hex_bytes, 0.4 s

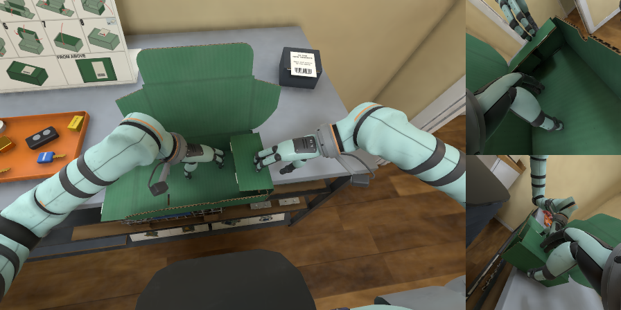R 95 407 203, -33 94 1, -94 -33 -1, 48, tips 13 8 104, 18 70 105, 3 68 106. L -59 470 229, 0 100 1, -91 1 -40, 69, tips 13 2 104, 17 -80 105, 3 -79 104. Base. Head -8 50. Camera 1303, 2 86 50, 100 -2 0

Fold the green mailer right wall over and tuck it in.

7FC7DB80E80B80F8156858008008008008008007FA81D7F2800800800800800800264800800800800800800800800800800800800800800
